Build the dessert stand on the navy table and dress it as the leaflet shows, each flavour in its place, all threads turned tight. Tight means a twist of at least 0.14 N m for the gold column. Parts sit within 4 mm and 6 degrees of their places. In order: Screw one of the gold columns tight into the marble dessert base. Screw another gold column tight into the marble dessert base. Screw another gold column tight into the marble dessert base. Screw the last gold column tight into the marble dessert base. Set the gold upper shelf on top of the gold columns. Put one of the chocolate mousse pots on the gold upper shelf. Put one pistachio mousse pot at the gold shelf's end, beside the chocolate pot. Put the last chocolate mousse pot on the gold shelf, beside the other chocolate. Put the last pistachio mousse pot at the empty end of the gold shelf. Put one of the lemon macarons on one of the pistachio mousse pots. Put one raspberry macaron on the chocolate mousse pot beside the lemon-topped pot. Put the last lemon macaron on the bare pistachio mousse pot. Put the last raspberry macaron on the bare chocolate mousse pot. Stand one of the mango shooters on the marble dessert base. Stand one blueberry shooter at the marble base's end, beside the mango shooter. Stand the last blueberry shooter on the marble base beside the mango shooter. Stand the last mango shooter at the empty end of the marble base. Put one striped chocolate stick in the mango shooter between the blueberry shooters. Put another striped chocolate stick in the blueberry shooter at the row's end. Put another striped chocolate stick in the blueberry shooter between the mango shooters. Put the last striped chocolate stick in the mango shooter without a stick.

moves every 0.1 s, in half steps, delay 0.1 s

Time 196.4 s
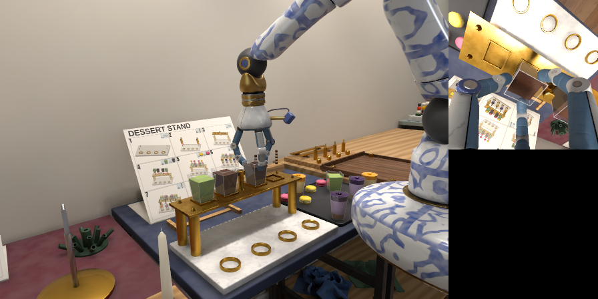C513 R518554445502600502422503437049t500472645i531515646m469515646e577452405

R500500500t500489501i507505500m493505500
Ri505505500m495505500
Rt500491501i503503500m497504500
Ri500502500
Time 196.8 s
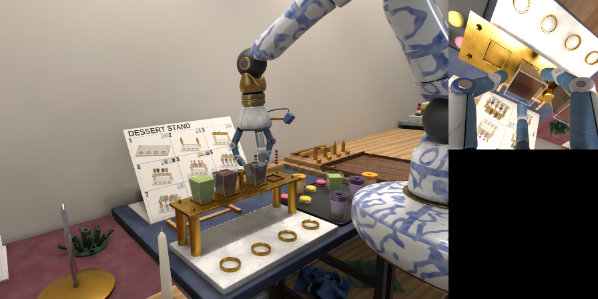C513 R518554445502600502423503437063t500463646i536519646m464518646e577452405

R500496500i500501500
R503474504t500499500
R508450509500502500500
R524440519500504500500
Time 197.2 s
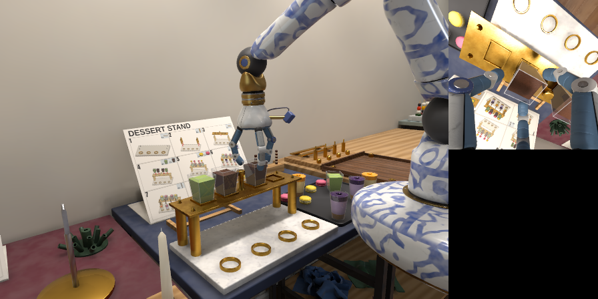C513 R518552445502600502423503437067t500459647i536521646m464520646e578451405

R541444532500508500500
R561454549498514500500
R576466560498518500500
R583478567500522500500
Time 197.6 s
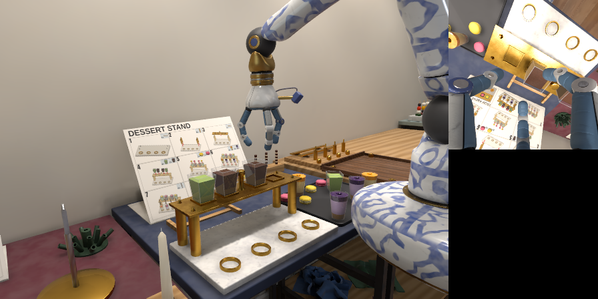C513 R526541451501600502419502441067t500458647i536521646m464520646e587447408

R586488568500526498500
R585494566500528498500
R586500568500530500500e520496510
R586504568502530500500
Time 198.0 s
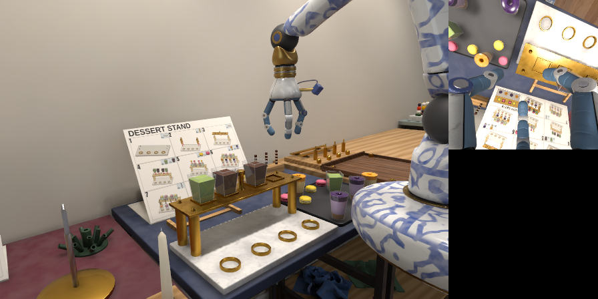C513 R546538467501600501409501459067t500458647i536521646m464520646e597444412

R584506569502530500500
R584510569500530500500
R583516567500530500500
R583524567500530500500
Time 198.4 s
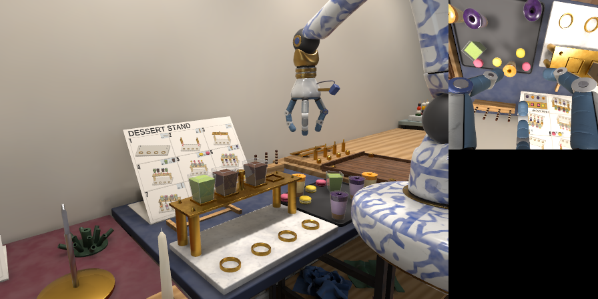C513 R562539480500600500403500477067t500458647i536521646m464520646e598444415

R583530565502528498500
R578540563502524498500
R574552560502520500500e456526552
R566566554500516500500
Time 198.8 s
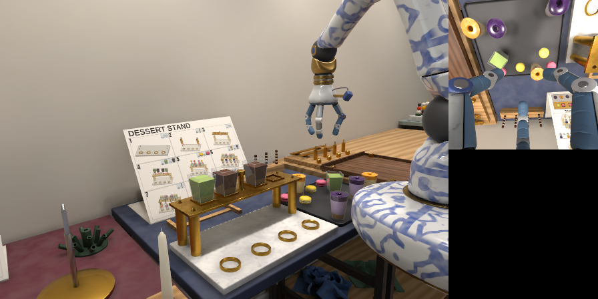C513 R579546493500600500400500497067t500458647i536521646m464520646e593447422

R558576545502514500500
R546588535502510500500
R533594524502506500500
R517590515
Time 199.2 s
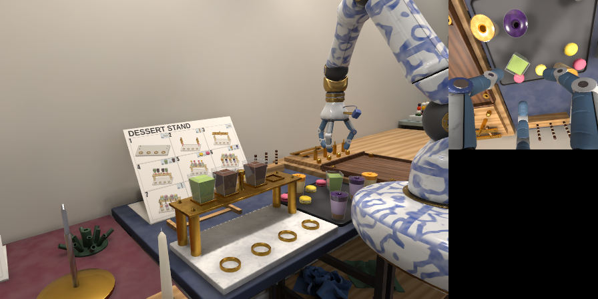C513 R591561503500600500400500507067t500458647i536521646m464520646e585454436

R507574507e480532541
R502544500
hold
R498500498
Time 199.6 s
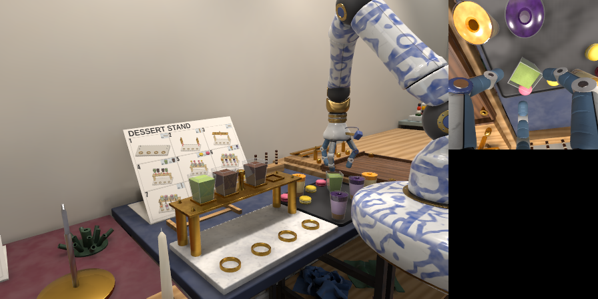C513 R594577505500600500400500508067t500458647i536521646m464520646e581461445

hold
hold
hold
hold
R498500500
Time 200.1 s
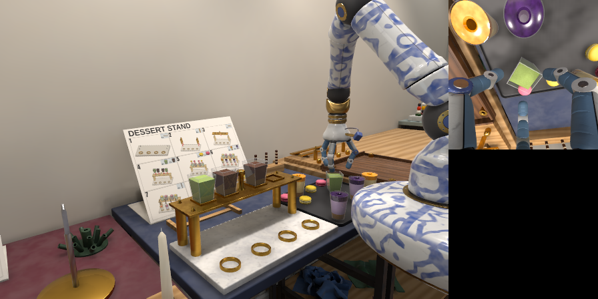C513 R593577505500600500400500508067t500458647i536521646m464520646e581460445

hold
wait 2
R502516500500502500500
R502534500
R502538500500502502500
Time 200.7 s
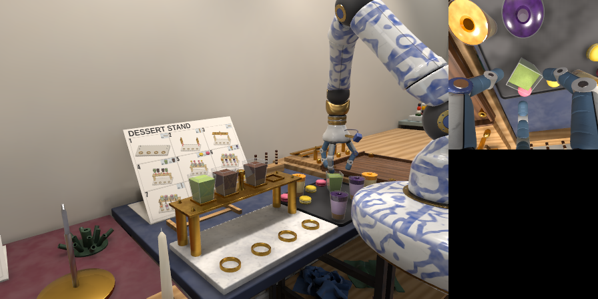C513 R593579505500600500400500509067t500458647i536521646m464520646e581461446

R502528500
R502516500
hold
hold
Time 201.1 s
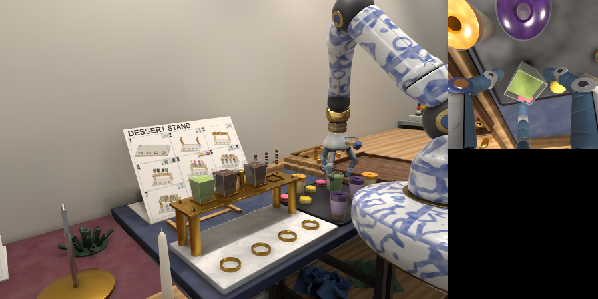C513 R594584505500600500400499509067t500458647i536521646m464520646e580464450

hold
R504498499t500505500i495497500m505498500
R508500498t500511500i491495500m510495500
Rt500511500i490494500m510495500
R504500499500498500500t500503499i496498499m504498499
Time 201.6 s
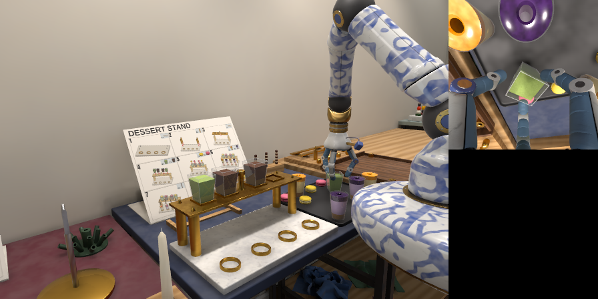C513 R594584505499600501400499509055t500465647i531518646m469518646e581463450

Rt500503499i493497498m507496498
Rt500504498i491496497m509496497
hold
Rt500505499i490496498m510496498
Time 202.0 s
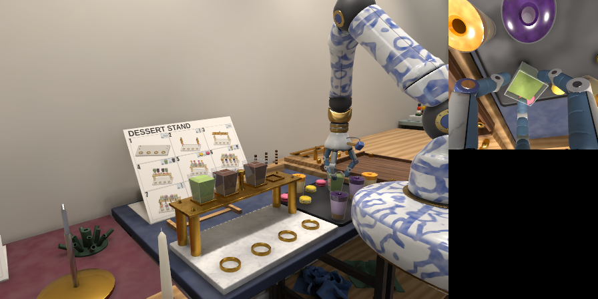C513 R595584505499600501400499508048t500471645i530515646m471515646e581463450

Rm510497498
hold
Ri490497497m510497497
hold
R500494500
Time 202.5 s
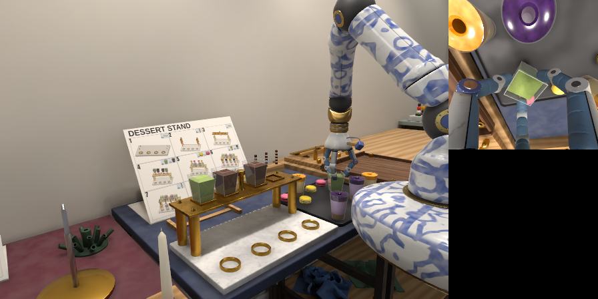C513 R595584505499600501400499509046t500473645i530514646m471514646e581463450

R498470498
R495440497500498500500
R485416489500496500500e509462443
R476404481500494500500e510458431
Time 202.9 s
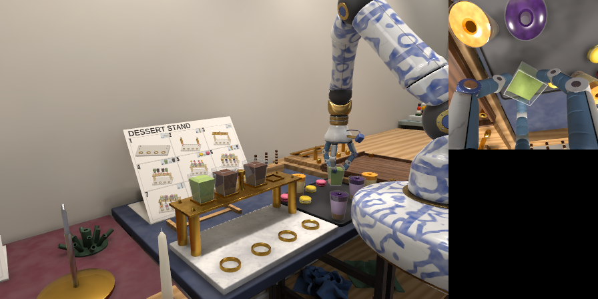C513 R594576505499600501400499508046t500473645i530514646m471514646e582460446

R461404469500492498500e519456425
R452410463500488498500e527460425
R442422455498484500500m510498497e533464430
R434430448498478500500e536468435
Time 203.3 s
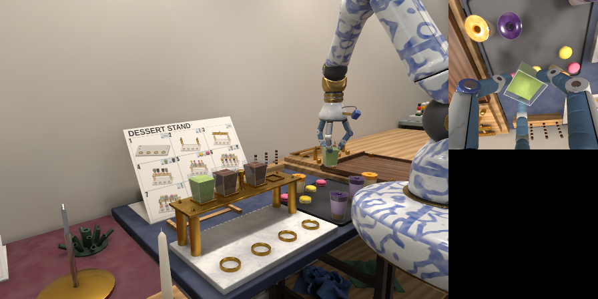C513 R586557498500600502400500501046t500473645i530514646m471514646e587451431

R429438443498474498500
R424444440498472498500
R422452438498468500500
R420456437498466500500
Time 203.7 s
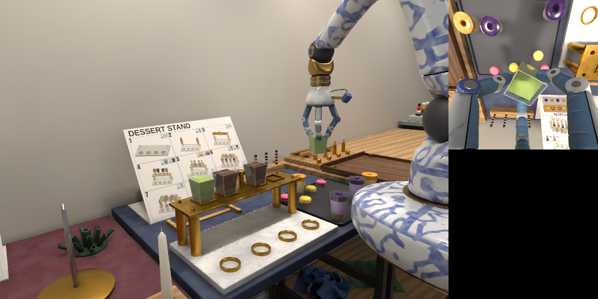C513 R571544486500600501402500482046t500473645i530514646m471514646e595445418

R419460435498466500500
R417466433500466500500
R417472433500466500500m511498497
R417480433498468500500
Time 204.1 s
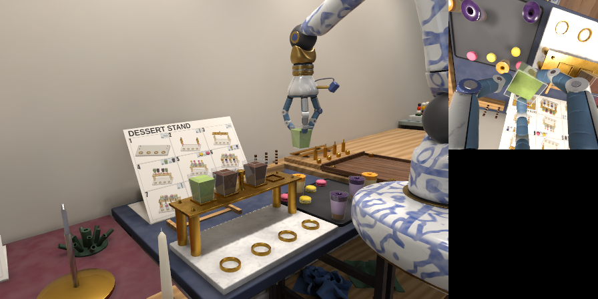C513 R552536471500600502410501456046t500473645i530514646m471514646e601443413

R417494433498472500500i490498497
R422510438498476502500
R439532451498482502500e458512484
R456548464498488500500e454514487
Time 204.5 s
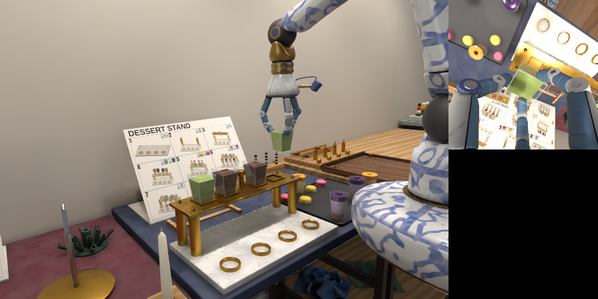C513 R537536459500600501419500442046t500473645i530514646m471514646e597444411

R473560479e458514492
R486560491500498502500
R497540496
hold
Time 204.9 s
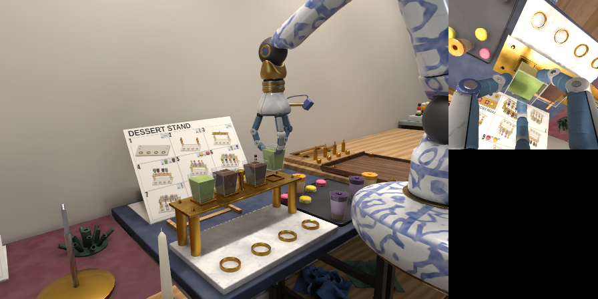C513 R532548455500600501421500439046t500473645i530514646m471514646e588447409

hold
R500498502
hold
hold
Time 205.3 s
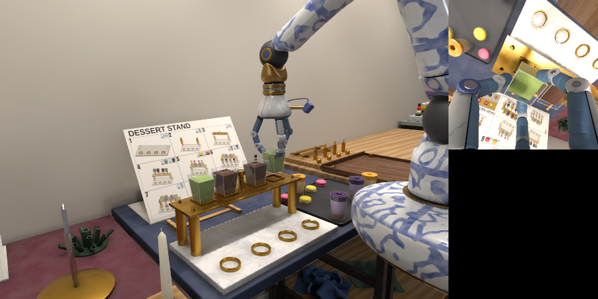C513 R532549455499600501421500439046t500473645i530514646m471514646e587447409

R498510500502500498500i489498497
R495520503503500495500
R495522503
R498518500
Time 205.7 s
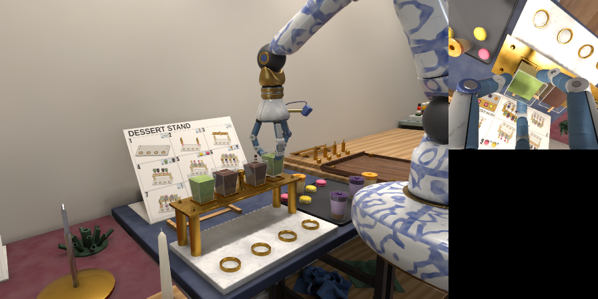C513 R531552455502600502421502439046t500473645i530514646m471514646e585448409

R502512500m510498497
R502510500
hold
hold
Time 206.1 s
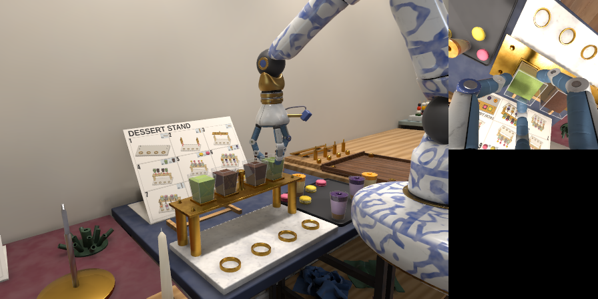C513 R531554455502600502421502439046t500473645i529514646m471514646e583449409

R500500500i489499498
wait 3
Rt500501500i495499499m505499499
Rt500499500i500499500m501500500
Ri501500500m499500500
Rt500498500i501501500m499501500
Rt500498500i502502500m498501500
Rt500497500i502502500m498502500
R500500500500498500500t500490501i506505500m493505500
Rt500489501i504505500m495505500
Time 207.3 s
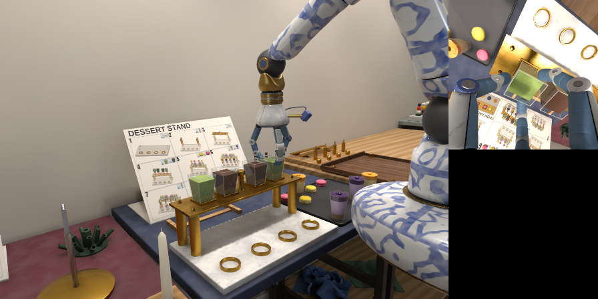C513 R531554455502600502421502439053t500469645i533516646m468516646e583449409

hold
hold
R503472504t500498500m500501500
R506444509
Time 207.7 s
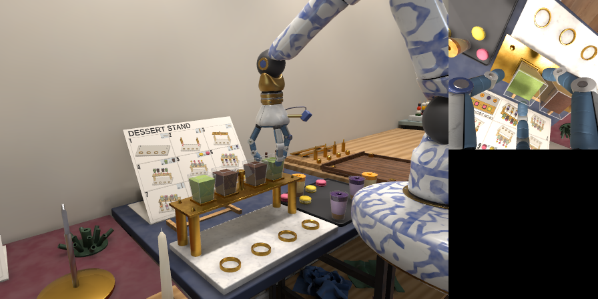C513 R531555455502600502422502438066t500459646i536520646m464520646e583449409

R519438521
R532454538
R549476559
R563494577
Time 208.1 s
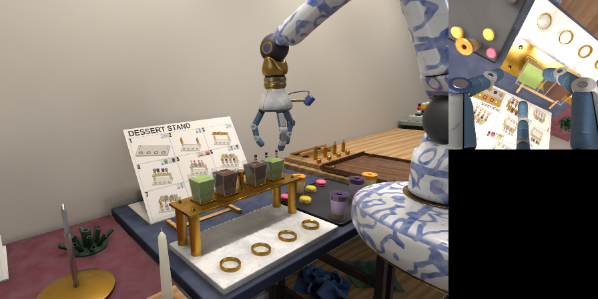C513 R536543461501600502422502438067t500458646i536521646m464520646e591446411

R568512584498500500500e493504524
R571526587e479510529
R571538585
R570544582500500500500
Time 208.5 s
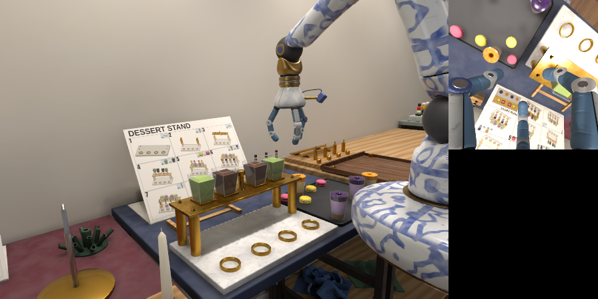C513 R549545476501600501422501438067t500458646i536521646m464520646e589447416

R567554578
R562564575
R557574568502500502500
R549584557e467540566
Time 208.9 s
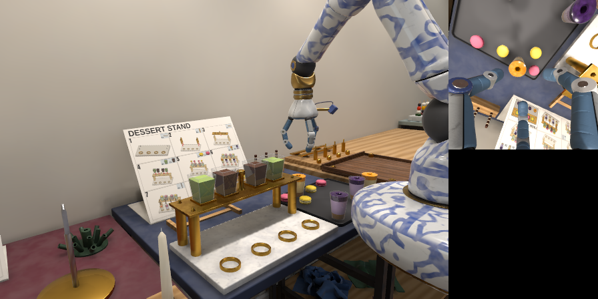C513 R563557493501600500422501438067t500458646i536521646m464520646e583452427

R538596545
R527602533
R516596519
R508580509
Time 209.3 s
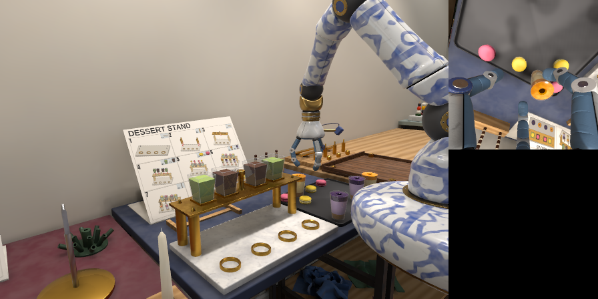C513 R572579504501600500422500438067t500458646i536521646m464520646e576463444

R500548502
hold
hold
R500498498500500500500
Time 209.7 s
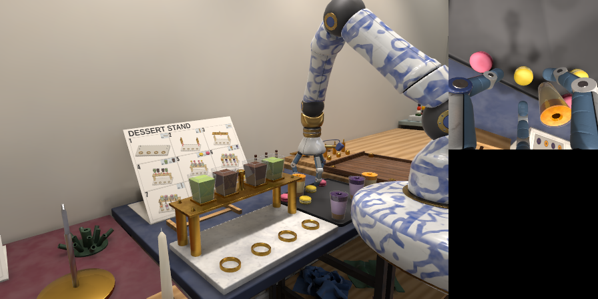C513 R572587504500600501422501438067t500458646i536521646m464520646e575466448

hold
R500500500
R500502500t500502500i498499500m502499500
R498518502t500508500i493496500m507496500
R496532503500500502500t500501500i498499500m502499500e489520517
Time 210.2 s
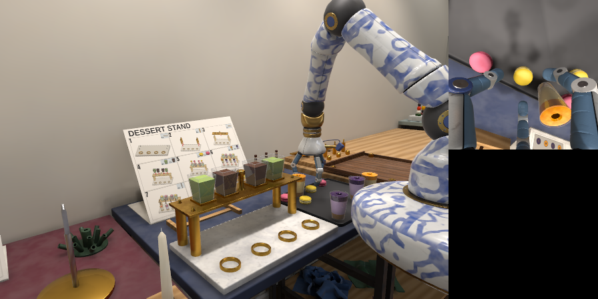C513 R572588504500600501422501438066t500459646i536520646m464520646e575466448

R498536500t500505499i493496499m507497499
R500528500t500503500i497499500m502499500
R502516500i496498500m504498500
R500506500t500503501
